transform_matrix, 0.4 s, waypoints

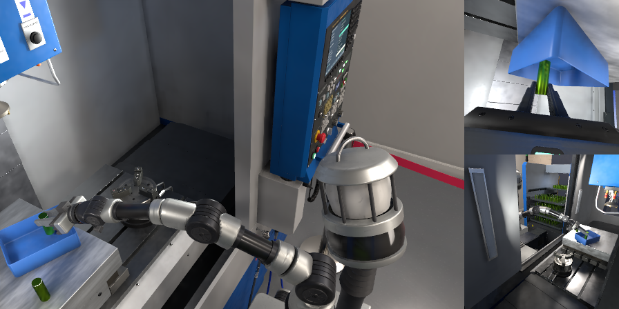R 909 216 97, 88 18 -43, -19 98 0, 29. Camera -105 697 1121, 38 -67 -64, -87 -49 -1
matrix: -0.424 -0.193 0.885 0.909 -0.080 0.981 0.176 0.216 -0.902 0.004 -0.432 0.097; gripper: 0.029

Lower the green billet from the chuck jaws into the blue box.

matrix: -0.431 -0.193 0.881 0.909 -0.084 0.981 0.174 0.216 -0.898 0.001 -0.439 0.071; gripper: 0.019
